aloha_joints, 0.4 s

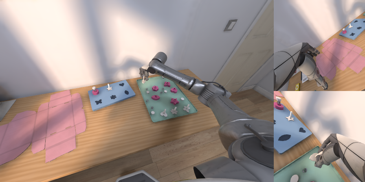R joints 48 47 -41 93 53 -65 21, 750 -244 90, 0 0 -100, 91 42 0, 0, tips 18 40 122, 19 62 124, 7 48 69, -11 46 62. L joints -31 79 62 139 89 -86 33, 380 500 325, 0 0 -100, -100 0 0, 104, tips 9 10 133, 25 -112 135, 7 -113 135, -11 -113 131. Torso joints 654. Base. Head -15 44. Camera 133 -20 596, 69 -18 -70, -26 -97 0
[-0.540, 1.379, 1.079, 2.425, 1.553, -1.495, 0.580, 1.00, 0.009, 0.010, 0.133, 0.025, -0.112, 0.135, 0.007, -0.113, 0.135, -0.011, -0.113, 0.131, 0.837, 0.814, -0.719, 1.622, 0.928, -1.138, 0.359, 0.00, 0.018, 0.040, 0.122, 0.019, 0.062, 0.124, 0.007, 0.048, 0.069, -0.011, 0.046, 0.062, 0.654, 0.000, 0.000, 0.000, -0.259, 0.774]

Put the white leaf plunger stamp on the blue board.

[-0.540, 1.378, 1.079, 2.425, 1.553, -1.495, 0.580, 1.00, 0.009, 0.010, 0.133, 0.025, -0.112, 0.135, 0.007, -0.113, 0.135, -0.011, -0.113, 0.131, 0.907, 0.716, -0.786, 1.641, 1.133, -1.123, 0.029, 0.00, 0.019, 0.044, 0.120, 0.020, 0.057, 0.122, 0.007, 0.048, 0.069, -0.011, 0.045, 0.062, 0.654, 0.000, 0.000, 0.000, -0.259, 0.774]
